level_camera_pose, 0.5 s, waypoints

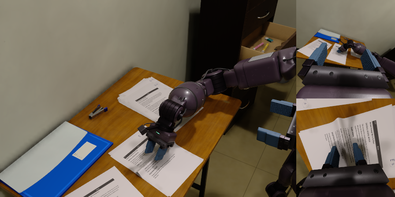R 6 870 806, -35 86 -36, -71 0 71, 40. L 290 526 592, -84 7 54, 53 -15 84, 94. Camera 1674, -1 61 79, 100 2 0
R502718451465586464429500571040 L572631398416507554553485584094

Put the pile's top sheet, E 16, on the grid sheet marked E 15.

R504696454465586464429500570040 L573631398
